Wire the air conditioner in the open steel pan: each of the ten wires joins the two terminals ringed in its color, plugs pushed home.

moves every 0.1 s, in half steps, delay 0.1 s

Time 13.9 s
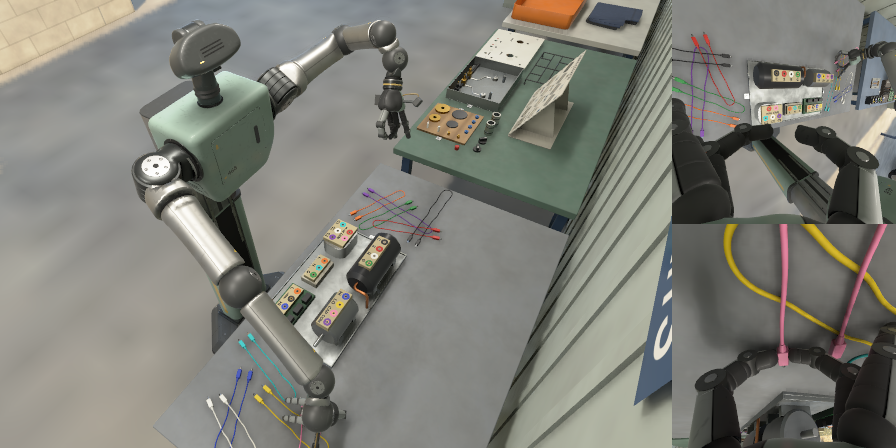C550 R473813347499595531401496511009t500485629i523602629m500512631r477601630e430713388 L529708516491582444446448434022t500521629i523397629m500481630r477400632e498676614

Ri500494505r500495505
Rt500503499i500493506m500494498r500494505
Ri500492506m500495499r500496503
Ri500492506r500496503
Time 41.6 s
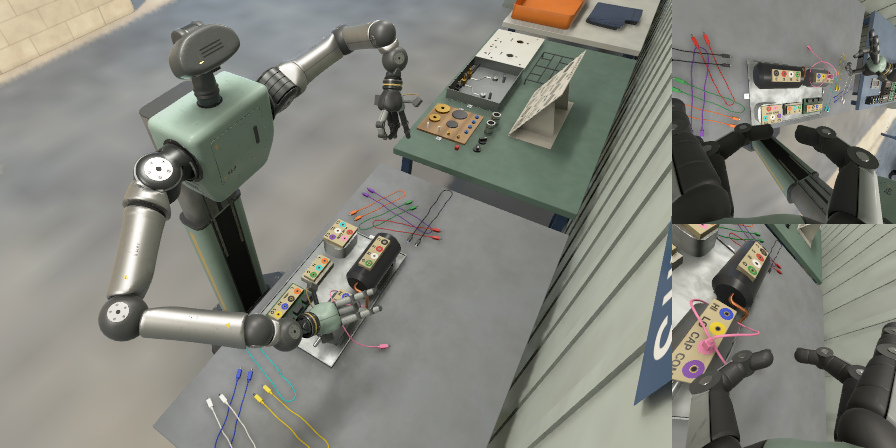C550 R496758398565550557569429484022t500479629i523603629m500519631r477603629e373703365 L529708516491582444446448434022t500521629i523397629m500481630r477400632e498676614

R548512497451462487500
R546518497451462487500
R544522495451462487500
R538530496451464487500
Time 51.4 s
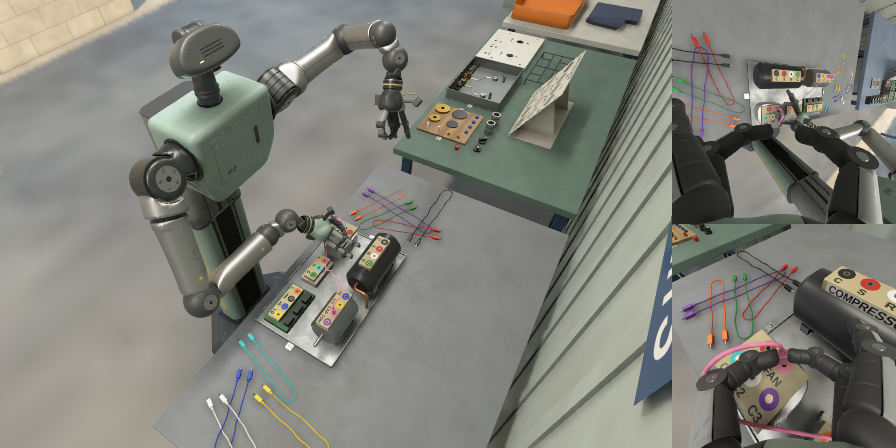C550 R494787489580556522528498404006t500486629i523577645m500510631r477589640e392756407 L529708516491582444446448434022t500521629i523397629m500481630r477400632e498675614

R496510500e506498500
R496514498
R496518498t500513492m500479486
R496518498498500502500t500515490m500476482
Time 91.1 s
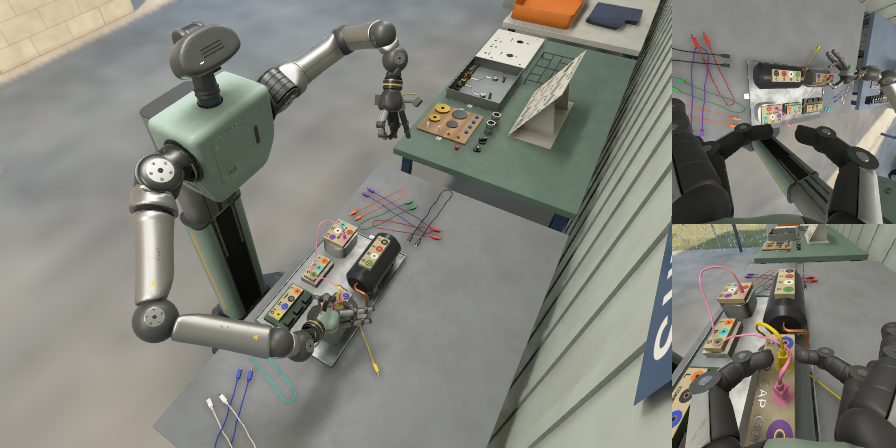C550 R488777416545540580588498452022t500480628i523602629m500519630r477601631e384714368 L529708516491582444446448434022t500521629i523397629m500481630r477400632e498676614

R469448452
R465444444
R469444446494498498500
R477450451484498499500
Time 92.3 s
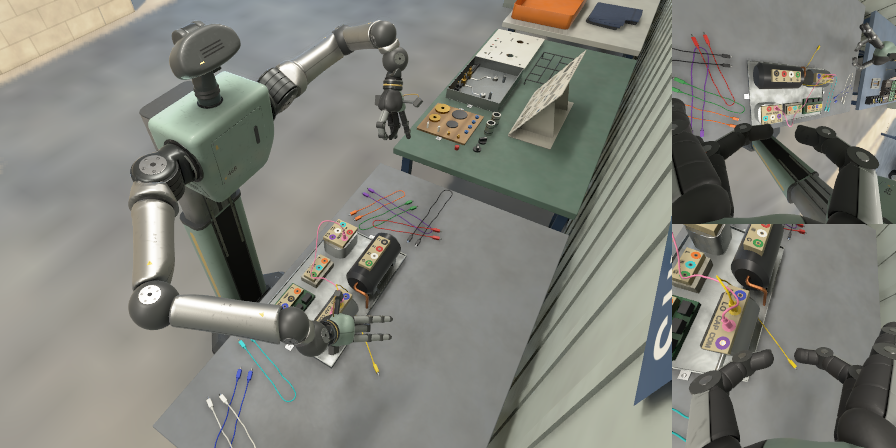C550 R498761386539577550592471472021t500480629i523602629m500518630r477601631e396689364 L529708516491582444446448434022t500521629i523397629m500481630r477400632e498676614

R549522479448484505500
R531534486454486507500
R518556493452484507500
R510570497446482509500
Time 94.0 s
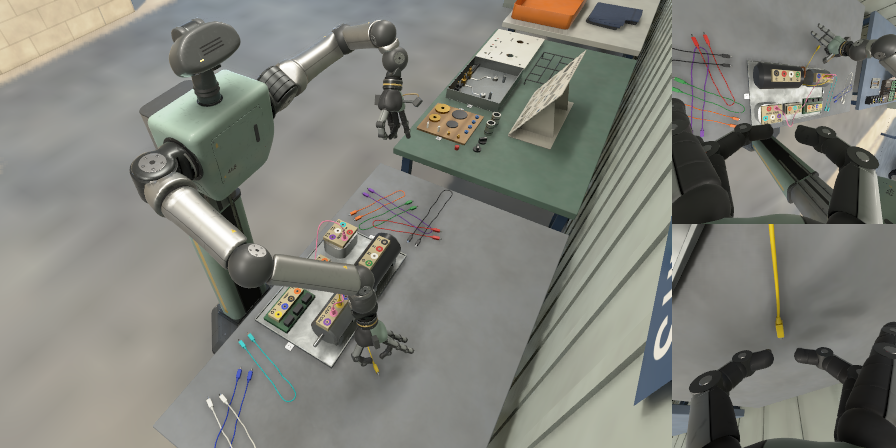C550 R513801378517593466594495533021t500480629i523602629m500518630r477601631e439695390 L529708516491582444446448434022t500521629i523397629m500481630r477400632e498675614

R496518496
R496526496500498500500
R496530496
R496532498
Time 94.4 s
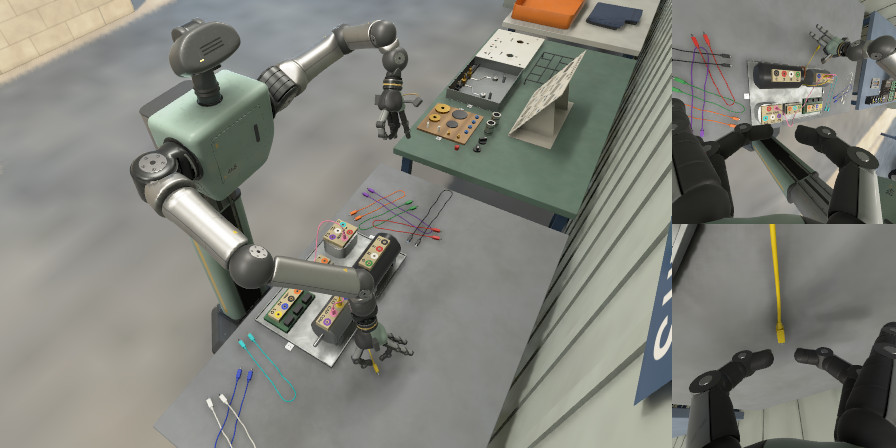C550 R512806377517593466594495534021t500480629i523602629m500518630r477601631e439698391 L529708516491582444446448434022t500521629i523397629m500481630r477400632e498675614

R498528500
R498524500
R498518498
R496514500
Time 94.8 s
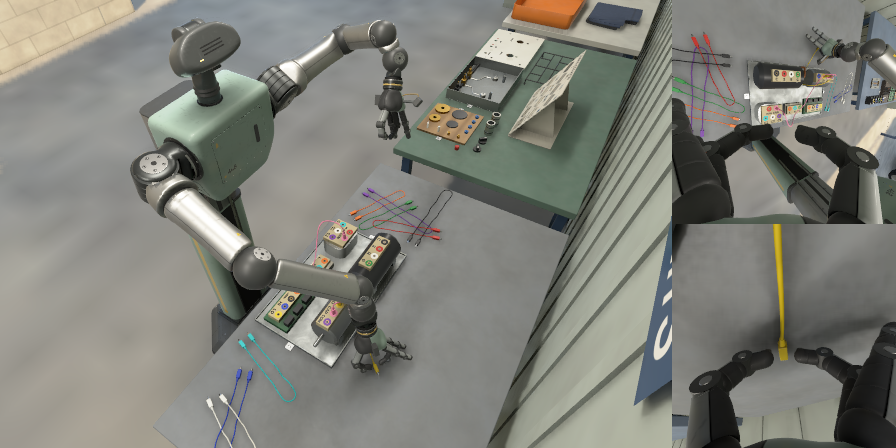C550 R512811377517593467594495534021t500480629i523602629m500518630r477601631e440702393 L529708516491582444446448434022t500521629i523397629m500481630r477400632e498675614

R496510500
hold
Rt500499501
hold
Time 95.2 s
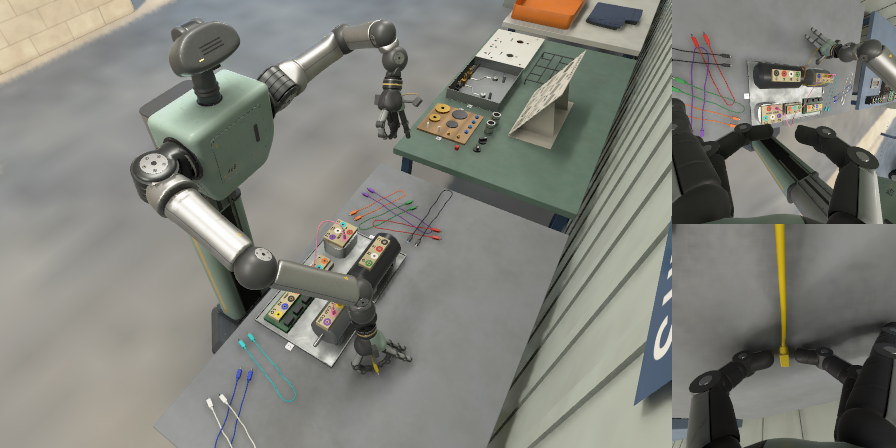C550 R512813377517593466594495534021t500480628i523603629m500518630r477601631e440703394 L529708516491582444446448434022t500521629i523397629m500481630r477400632e498675614

Rt500500501m500499500r500502498
Rt500504501m500496500
R498504500500500498500
Rm500496500
Rt500503501m500495500
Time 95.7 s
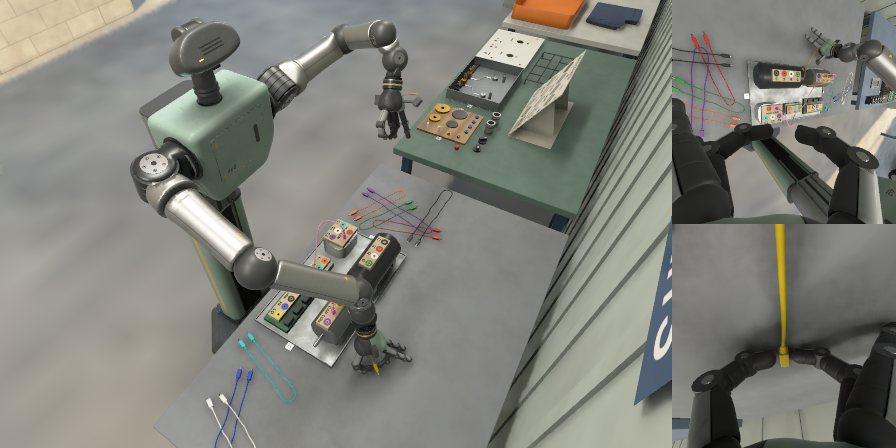C550 R512813377517593466594495534015t500483628i523603629m500515630r477600631e440703394 L529708516491582444446448434022t500521629i523397629m500481630r477400632e498675614

R498502502
Rt500502501m500495500
Rt500502501m500495500
Rt500498501m500500501
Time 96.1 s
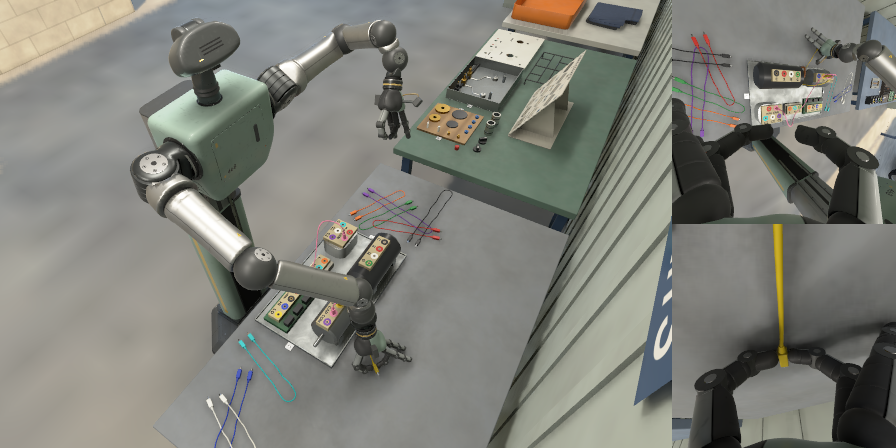C550 R512813377517593466594495534008t500485628i523603629m500511631r477600631e440703394 L529708516491582444446448434022t500521629i523397629m500481630r477400632e498675614

Rt500499500i500499501m500498498r500501499
Rt500501499i500496504m500496497r500498502
Ri500493506r500495504
Rt500502500i500492506m500496498r500495504
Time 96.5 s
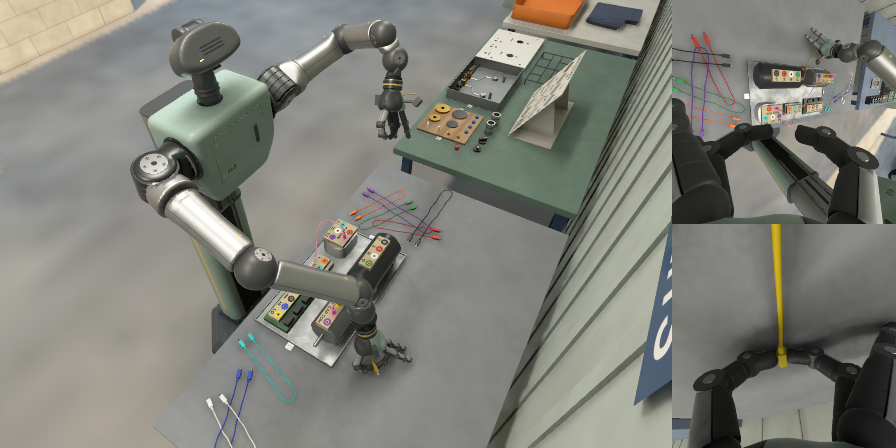C550 R513813377517593466594495534007t500485627i523602630m500510630r477598633e440703394 L529708516491582444446448434022t500521629i523397629m500481630r477400632e498675614

Ri500493506r500495504
Rt500503500r500495503
R494500498t500504499i500494505m500494497r500497502
R494484500t500508497i500493506m500488493
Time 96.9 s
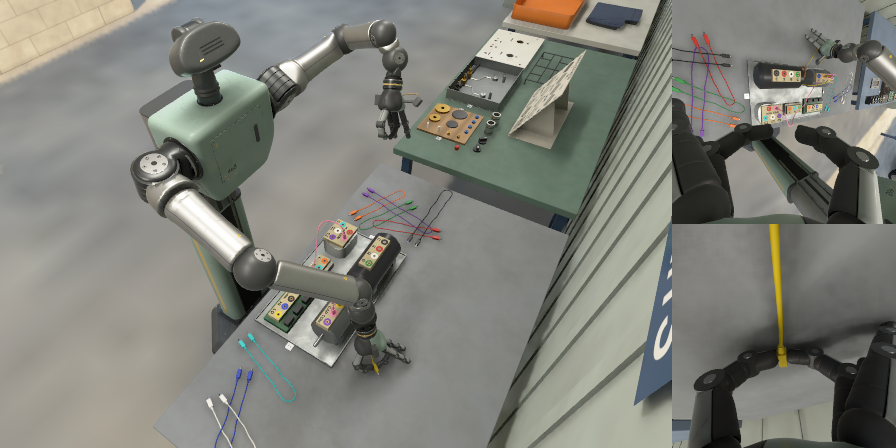C550 R513813377518593467594494534006t500486627i523600631m500509630r477592638e440703393 L529708516491582444446448434022t500521629i523397629m500481630r477400632e498675614

R494462498500500502500t500512494i500492506m500481488r500496503
R496434500504500500500t500510494i500493505m500483489r500494504e497456480
R494412502510502499500t500507496i500495503m500487493
R488392505520504499500t500506497m500490494
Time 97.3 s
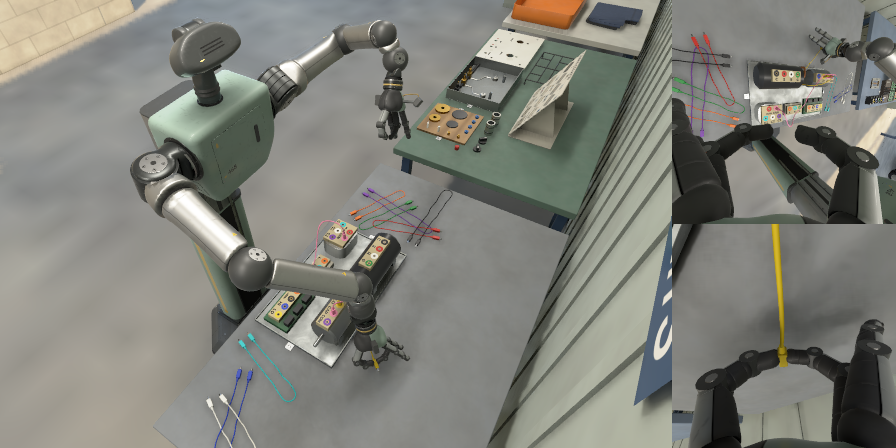C550 R512803377518593469594493533005t500487628i523589640m500509630r477588641e438698390 L529708516491582444446448434022t500521629i523397629m500481630r477400632e498675614

R482382509530506498500t500507496i500501499m500488493r500498501
R478374509536506498500t500508496m500486492r500498501e453432455
R475374511540508498500t500510495m500484490
R469392518540508500500t500511494m500482488r500498501
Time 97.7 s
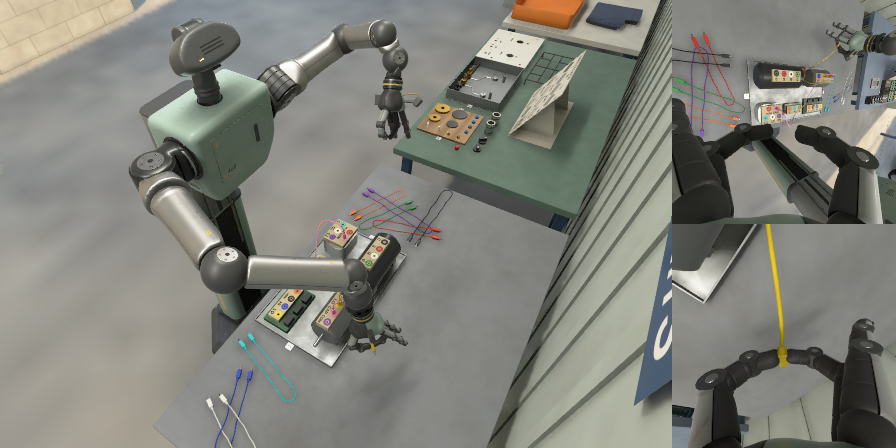C550 R509778380518598489595485527005t500487628i523584643m500509630r477585642e429683379 L529708516491582444446448434022t500521629i523397629m500481630r477400632e498675614

R459408522540508500500t500512492m500480486
R450436529538506500500r500498501
R440460533536506502500r500498501
R422478545540508502500t500512493
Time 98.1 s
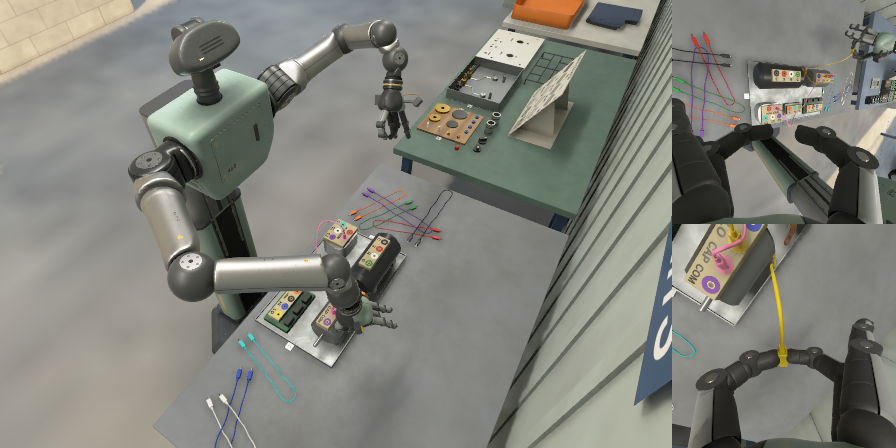C550 R498761387519597518596479515005t500487628i523584643m500509630r477583643e412677369 L529708516491582444446448434022t500521629i523397629m500481630r477400632e497675614

R407490555546508503500e412524465
R393496562552508503500e396532470
R392498564554508505500e397538478
R388500565554508507500e397542486
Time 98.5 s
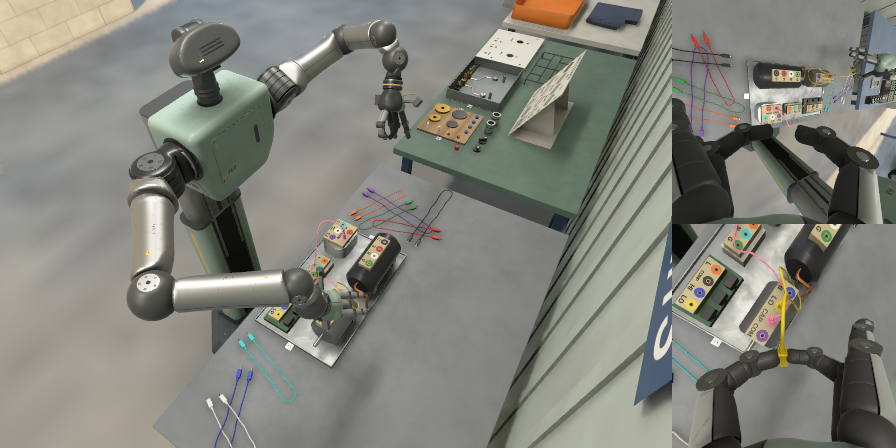C550 R480759399519587545597478503005t500487628i523584643m500509630r477582644e396682364 L529708516491582444446448434022t500521629i523397629m500481630r477400632e498675614

R388502567554506507500e396540496
R397504562550506505500e406530501
R401510560545504507500e418526507
R417514551536504506500e438520506
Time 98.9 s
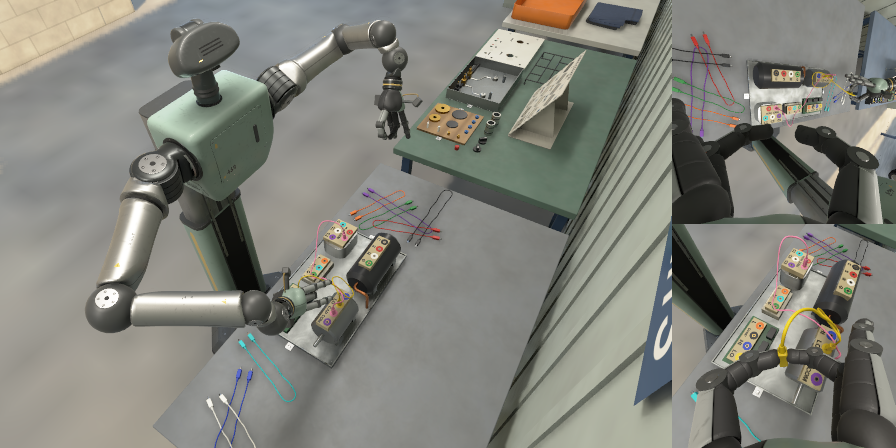C550 R455760414517563576598485490005t500487628i523584643m500509630r477582644e369690363 L529708516491582444446448434022t500521629i523397629m500481630r477400632e498675614

R432522542530502504500
R446542533526502505500t500511493m500482488r500498500
R457562526524502505500t500507496i500504497m500487493r500498501
R465582520526500505500t500505497m500491495r500497501
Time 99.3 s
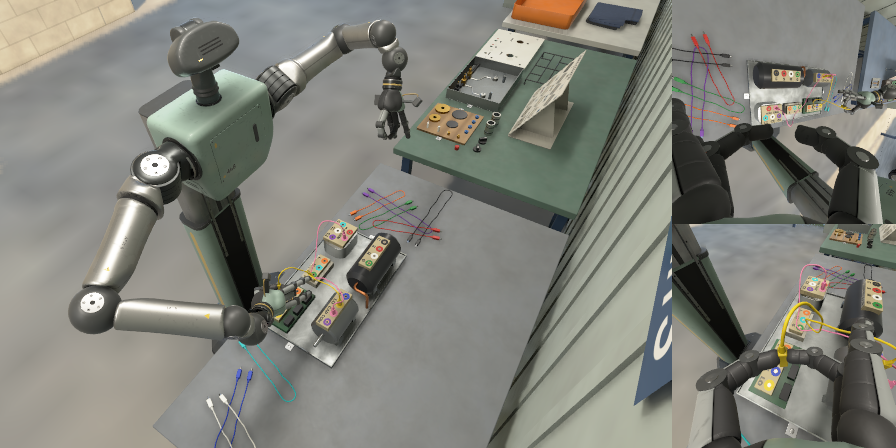C550 R444766422517549586599491486005t500487628i523584643m500509630r477580644e362693364 L529708516491582444446448434022t500521629i523397629m500481630r477400632e498675614

R471596516524500505500r500497501
R483592511516500503500i500505497
R492576504506502502500
R494558502
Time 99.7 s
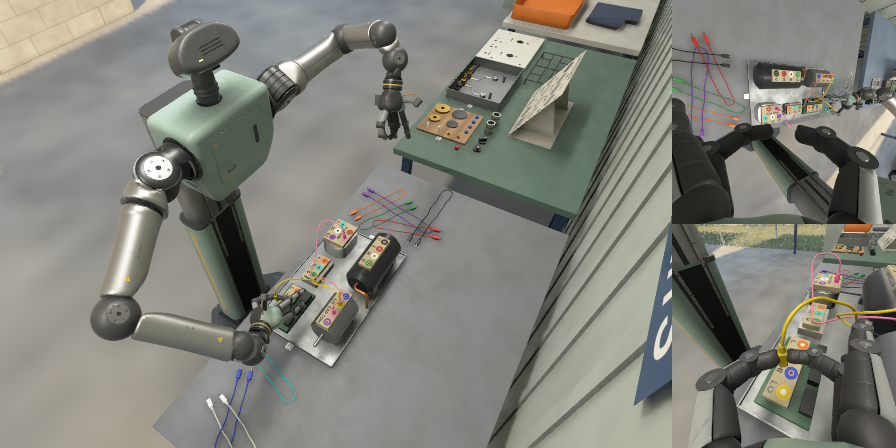C550 R439785424516536592599496485005t500487628i523584643m500509630r477577645e368704366 L529708516491582444446448434022t500521629i523397629m500481630r477400632e498675614

R496538502
R498520502
hold
hold
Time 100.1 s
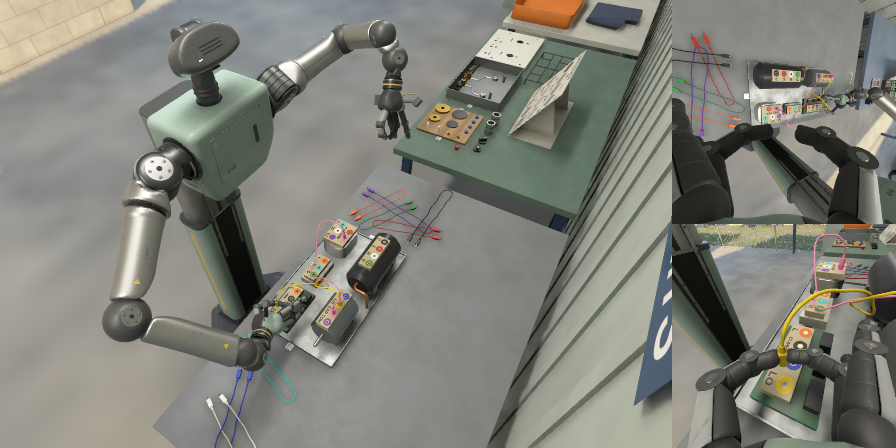C550 R439792425516536592599496484005t500487628i523587642m500509630r477577645e371709367 L529708516491582444446448434022t500521629i523397629m500481630r477400632e498675614

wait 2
R498500494498500500500t500508496i500503498m500486492r500502499
R497504490496500502500t500509494i500502498m500484490r500501500
R495506488494500502500t500510494m500483490
R495506488
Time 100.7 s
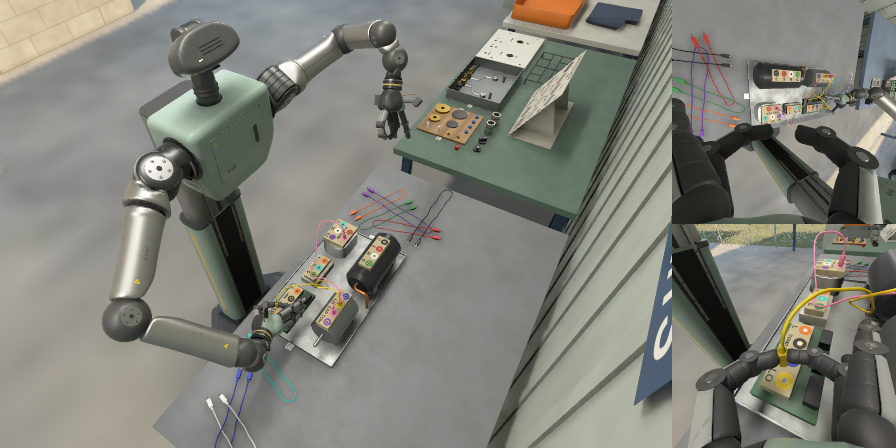C550 R438793423516538591599497484005t500487628i523587642m500509630r477578645e371709367 L529708516491582444446448434022t500521629i523397629m500481630r477400632e498675614

R497510490496500500500i500503498
R498516494
R498514498
R498510500
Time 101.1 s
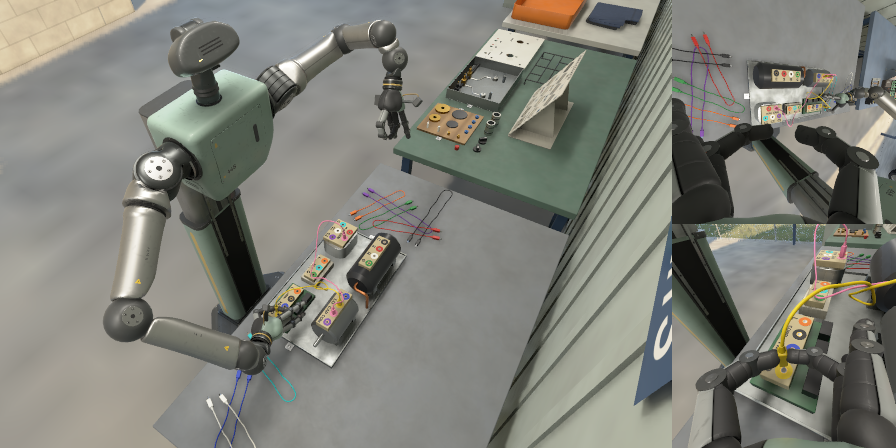C550 R438795421516540590599497484005t500487628i523585643m500509630r477578645e372709367 L529708516491582444446448434022t500521629i523397629m500481630r477400632e498675614

R498508502
R498510502
R498512500
R498514500
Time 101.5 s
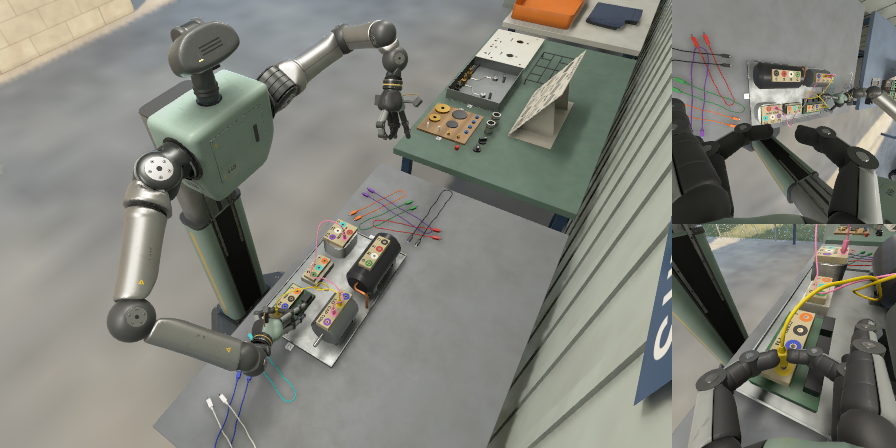C550 R438798421516540590599497484005t500487628i523586642m500509630r477578645e373710367 L529708516491582444446448434022t500521629i523397629m500481630r477400632e498675614

R498512500t500512493m500481488
Rt500514492m500478485e510498497
Rt500516490m500475482
Rt500518488m500473478
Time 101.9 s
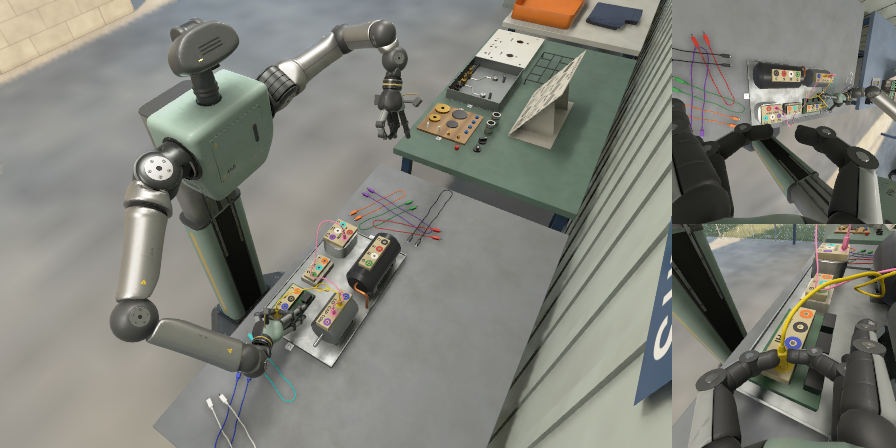C550 R438799421516540590599497484005t500487628i523586642m500509630r477578645e375710367 L529708516491582444446448434022t500521629i523397629m500481630r477400632e498675614

Rt500520485m500469473
R498508502498500502500t500521484m500468471
R498514502
R498518502498500500500
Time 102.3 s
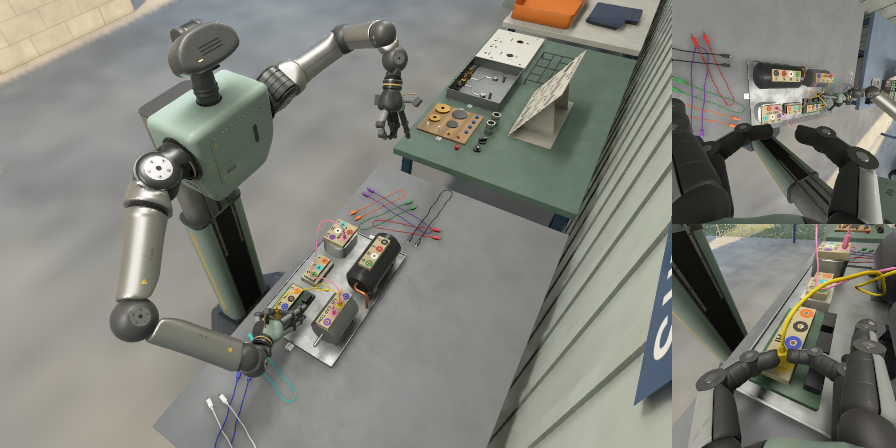C550 R438800421515540590599498484004t500487628i523586642m500509630r477578645e375710367 L529708516491582444446448434022t500521629i523397629m500481630r477400632e498675614

R498518502498500500500
R498514500500500500500
hold
R498514502492500500500
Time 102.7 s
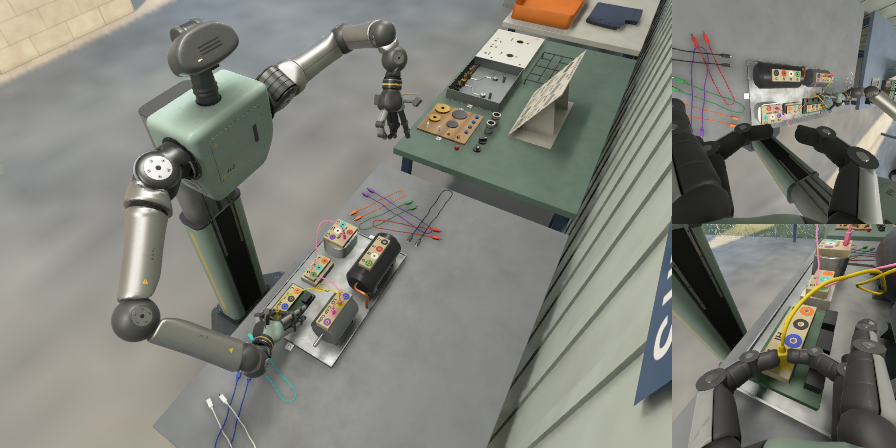C550 R438801421515540590599497484004t500487628i523586642m500509630r477578645e376711367 L529708516491582444446448434022t500521629i523397629m500481630r477400632e498675614

R498514504482500503500
R498514502490500503500
R498514502504500500500
hold
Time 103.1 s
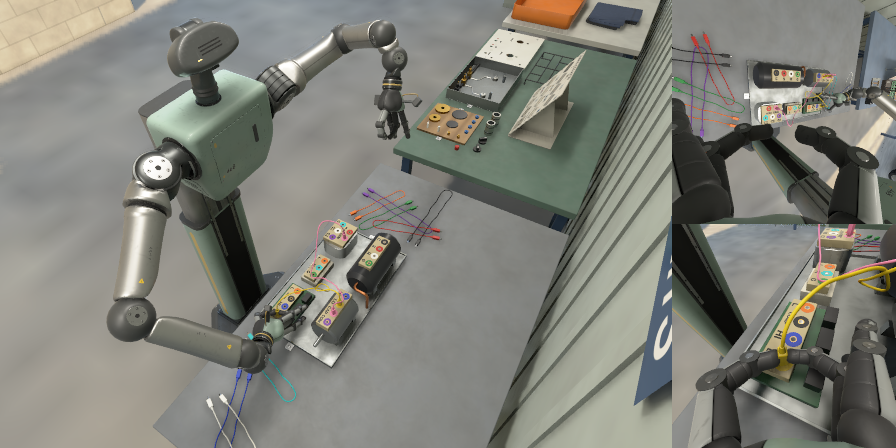C550 R438801421515545588599498485004t500487628i523586642m500509630r477578645e375710367 L529708516491582444446448434022t500521629i523397629m500481630r477400632e498675614

hold
R498514502500500500500
hold
R498512502
R498506502
R498500502t500516489i500502499m500473479
